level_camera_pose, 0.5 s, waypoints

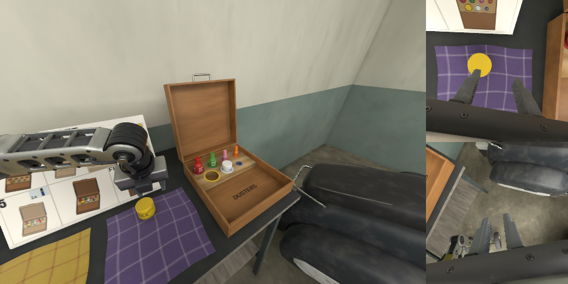R 404 185 113, 8 94 34, 97 1 -25, 22. L -183 334 296, -11 95 31, 94 -1 35, 54. Base. Head 15 30. Camera 453, 0 50 86, 100 0 0
R601546278508594534597501475022 L454584324489595531594499535054 B500500500 E500500

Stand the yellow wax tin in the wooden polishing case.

L446584318487594531592500539054
